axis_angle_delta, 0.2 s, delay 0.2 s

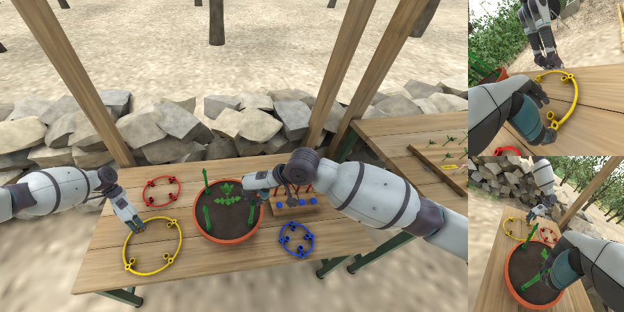R 504 -46 296, 0 1 -100, 33 94 1, 0, tips 21 44 153, 25 67 154, 9 56 79. L 498 484 65, 0 0 -100, 57 82 0, 61, tips 22 -18 153, 34 -98 154, 9 -99 154. Head 3 46. Camera 133 4 909, 70 4 -72, 5 -100 0

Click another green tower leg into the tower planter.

right position: 0.0 -0.2 0.2; rotation: -0.80 0.60 0.05 0.7; gripper: 0.1; thumb: 0.1 0.8 -0.2; index: 0.1 -0.7 -0.2; middle: 0.0 0.0 0.0
left position: 0.3 0.0 0.1; gripper: 6.1; thumb: 0.0 0.1 0.0; index: 0.0 0.0 0.0; middle: 0.0 0.0 0.0
